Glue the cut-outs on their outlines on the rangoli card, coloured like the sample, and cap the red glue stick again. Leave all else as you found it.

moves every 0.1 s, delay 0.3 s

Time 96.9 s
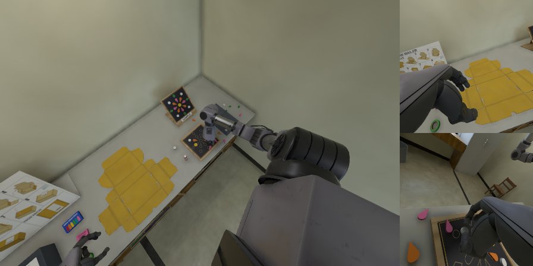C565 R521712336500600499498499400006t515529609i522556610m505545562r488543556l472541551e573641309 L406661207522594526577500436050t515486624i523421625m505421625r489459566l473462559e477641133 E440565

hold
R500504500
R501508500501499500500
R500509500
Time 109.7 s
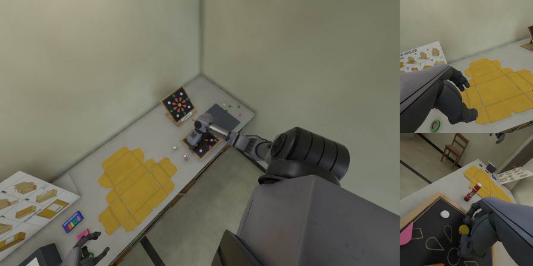C565 R492716329500600500429500430011t515526609i522561610m505543574r489540566l473538559e566647299 L406661207522594526577500436050t515486624i523421625m505421625r489459566l473462559e477641133 E440565

Rt501504498i500496497m500500498r500500498l500500499
Rm500500497r500500497l500500497
R500499500t501506498i500494497m500500497
R499492498t501506498i500493497m500500497r500500497
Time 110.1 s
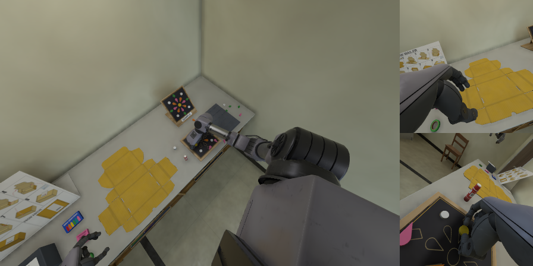C565 R492716329500600500429500430009t515527608i522559610m505543574r489540566l473538559e566647299 L406661207522594526577500436050t515486624i523421625m505421625r489459566l473462559e477641133 E440565

R496482495t501507498i499492497m500500497r500500497l500500498
R490473486
R484469475t501508497m500500497r500500497l500500498
R478469465
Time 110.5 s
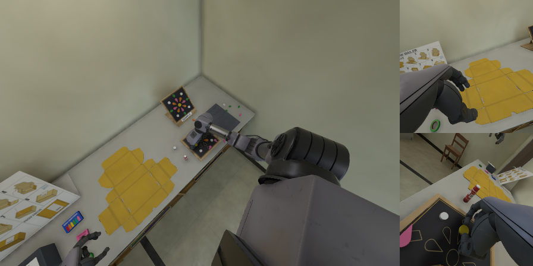C565 R492713328500600500429500430009t515527609i522559610m505543570r489540562l473538556e568646298 L406661207522594526577499436050t515486624i523421625m505421625r489459566l473462559e477641133 E440565

R475471461i499492496m500500497r500501497l500501498
R475481463
R477492467m500500497r500501498l500501498
R485503477
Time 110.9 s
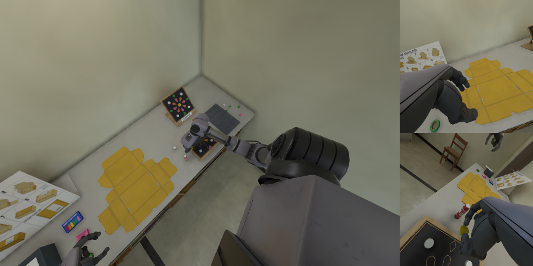C565 R483700315500600500429500430009t515527609i522558611m505543567r488541559l473538554e564650289 L406661207522594526577499436050t515486624i523421625m505421625r489459566l473462559e477641133 E440565

R493509489
R499508497m500501499r500501499l500501499
R500504500
hold
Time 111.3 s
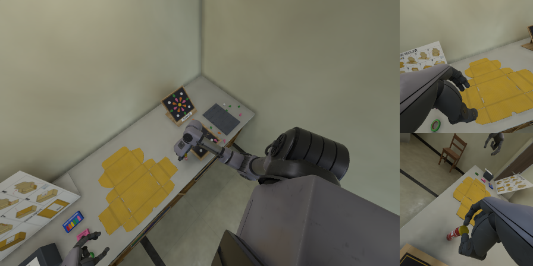C565 R477699305500600500429500430009t515527609i522558611m505543564r488542557l473539552e557653277 L406661207522594526577499436050t515486624i523421625m505421625r489459566l473462559e477641133 E440565

hold
R501500500
R502497501
R505494506
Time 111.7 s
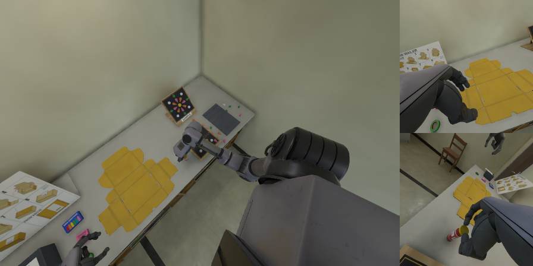C565 R477700305500600500429500430009t515527609i522559610m505544563r488542556l472540551e556653277 L406661207522594526577500436050t515486624i523421625m505421625r489459566l473462559e477641133 E440565

R510493514
R520499527
R528508537
R533516543
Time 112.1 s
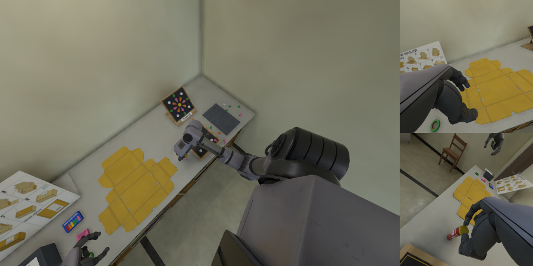C565 R479698307500600500429500430009t515527609i522558611m505544563r488542556l472540551e559652281 L406661207522594526577500436050t515486624i523421625m505421625r489459566l473462559e477641133 E440565

R533521544
R531524542
R527522537
R521518528
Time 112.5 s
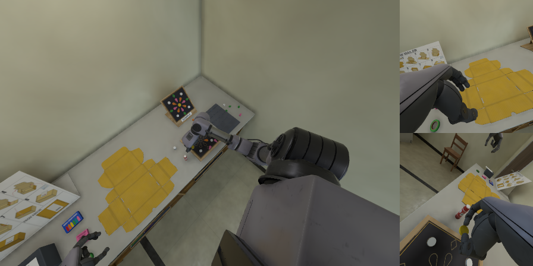C565 R491703324500600500429500430009t515527609i522558611m505544563r488542556l472540551e572646298 L406661207522594527577500436050t515486624i523421625m505421625r489459566l473462559e477641133 E440565

R514513518
R506507508
hold
R500500500
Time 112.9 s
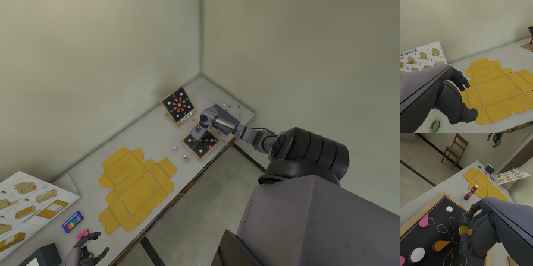C565 R500711337500600500429500430009t515527609i522558611m505544563r488542556l472540551e575641307 L406661207522594526577500436050t515486624i523421625m505421625r489459566l473462559e477641133 E440565

hold
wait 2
R500505499
R500509499
R500510499
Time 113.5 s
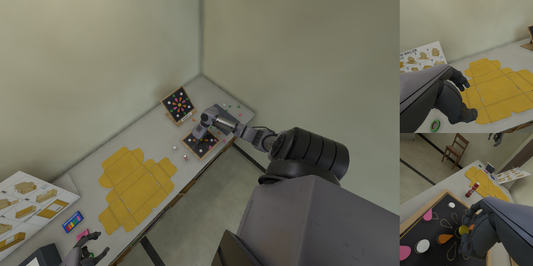C565 R501712337500600500429500430009t515527609i522558611m505544563r488542556l472540551e575641307 L406661207522594526577500436050t515486624i523421625m505421625r489459566l473462559e477641133 E440565

R500508500
R500507500
R500505500
R500504500
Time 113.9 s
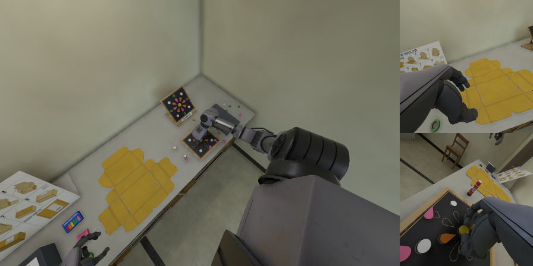C565 R501715337500600500429500430009t515527609i522558611m505544563r488542556l472540551e573642306 L406661207522594526577500436050t515486624i523421625m505421625r489459566l473462559e477641133 E440565

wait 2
R500503500t501504499i500496498
R500502500t499500500i500499500
Rt500499500i500501500
R500501499
R500499499t500498500i500502500
R501496500500501500500t500498500i500502500
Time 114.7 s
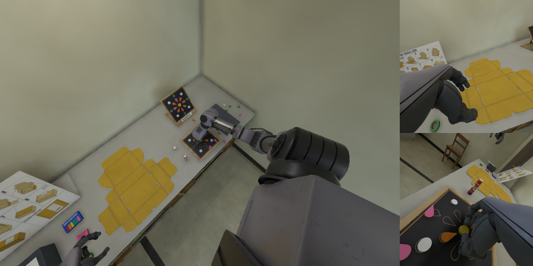C565 R501716337500600500429500430010t515527608i522559610m505544563r488542556l472540551e572642306 L406661207522594526577499436050t515486624i523421625m505421625r489459566l473462559e477641133 E440565

R505490500t500495500i500506500m500500502r500499502l500499501
R511486500500501500500t501493500i501510500m500499506r500499505l500499504
R525488500500502500500i501510500m500500506r500498506l501498505
R539491500500504500500t501498500m500500506r500498506l500498505
R545495500500505500500t500501500m500500505r500499505l500499504
